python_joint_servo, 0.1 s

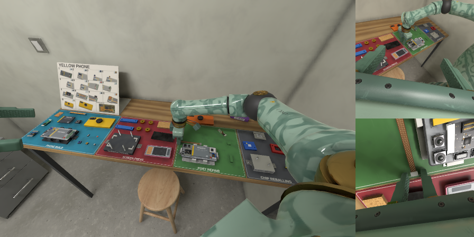R joints 75 42 -93 81 102 -85 15, 509 -271 12, -1 0 -100, -78 63 0, 24. L joints 64 52 -38 105 -80 83 -62, 453 142 372, 1 -92 -39, -99 -5 9, 110. Torso joints 376. Base. Camera 126 -42 568, 64 -37 -67, -50 -87 0
right.servo_j([1.317, 0.737, -1.629, 1.420, 1.786, -1.490, 0.268])
right.gripper.move(0.024)
left.servo_j([1.114, 0.915, -0.659, 1.840, -1.392, 1.448, -1.083])
left.gripper.move(0.110)
torso.move(0.376)
base.move(0.000, 0.000, 0.000)

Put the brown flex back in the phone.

right.servo_j([1.316, 0.734, -1.628, 1.416, 1.786, -1.489, 0.265])
right.gripper.move(0.000)
left.servo_j([1.114, 0.915, -0.659, 1.839, -1.392, 1.448, -1.084])
